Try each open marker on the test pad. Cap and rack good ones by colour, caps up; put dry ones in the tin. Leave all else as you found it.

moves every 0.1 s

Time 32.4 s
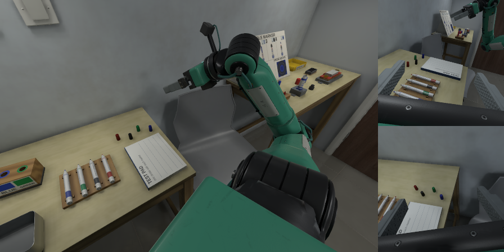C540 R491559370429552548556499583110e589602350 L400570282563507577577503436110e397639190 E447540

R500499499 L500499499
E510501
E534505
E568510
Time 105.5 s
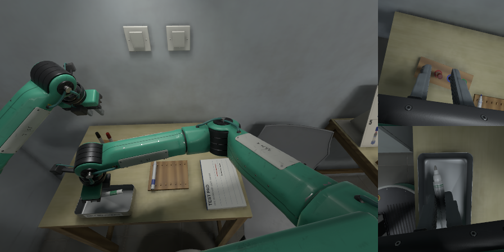C546 R421648304471596494479500598013e527597328 L414606365496590543600500509030e366598274 E489546

L501499499
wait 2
R507512500501499500500
R512524501
R510531501 L501499499
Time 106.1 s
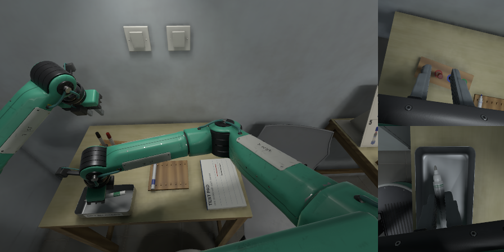C546 R423653305471596494478499598013e529600328 L414606365496590543600500509030e366598274 E489546

R504530500
R501525499
R500516499500500500500
R501508500
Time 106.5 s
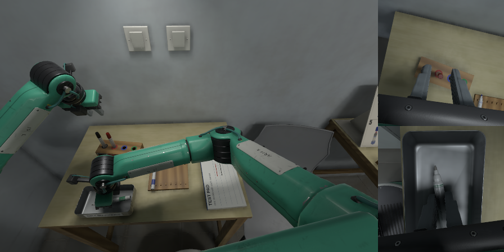C546 R424664305471596494478500598013e530604326 L413606365496590543600500509030e366598274 E489546

R501502499
hold
hold
R501499499500500500512
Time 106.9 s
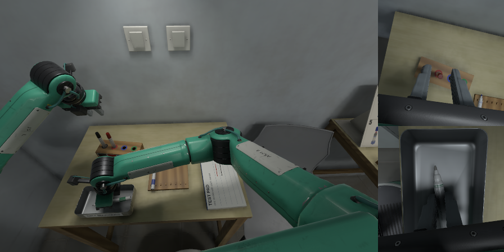C546 R424665305472596494478500598013e530605326 L413606365496590543600500509030e366598274 E489546

hold
hold
R501499500
R501487500
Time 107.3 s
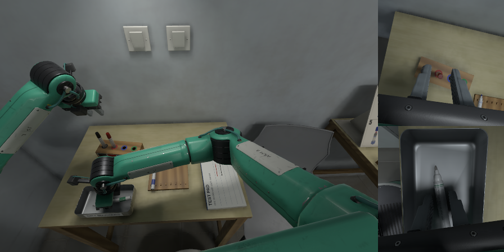C546 R424664305472596494478500598025e530605326 L413606365496590543600500509030e366598274 E489546

R501466500
R503458501500503501500
R507469504500508501500
R511483507500513501500
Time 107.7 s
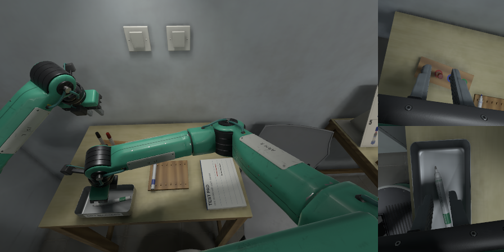C546 R426650306470595496486499599025e531599329 L413606365496590543600500509030e366598274 E489546

R513491509501516501500
R514496509501517501500
R515498510501518501500
R515498510500518501503
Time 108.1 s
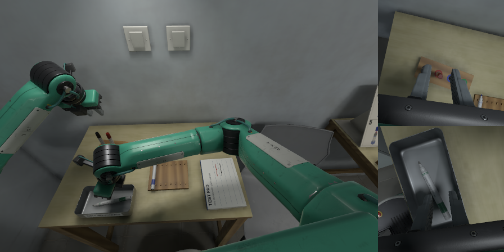C546 R431649311469595505512498599026e537600331 L413606365496590543600500509030e366598274 E489546

R515498510500518501500
R515498510501519501500
R515498509501518501500
R516498509501518500500
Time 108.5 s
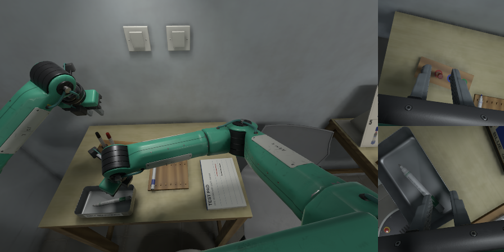C546 R437648315470594514538498592028e542602331 L413606365496590543600500509030e366598274 E489546

R516498510501518500500
R516498510501518501500
R516498510501518501500
R516498509501518501500
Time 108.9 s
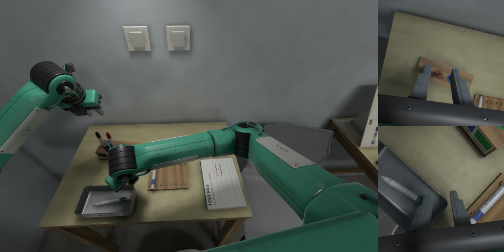C546 R444648320474594523562497579028e546604331 L413606365496590543600500509030e366598274 E489546

R516498509501519501500
R516498509501518501503
R516498510501518501500
R516498510500518501500
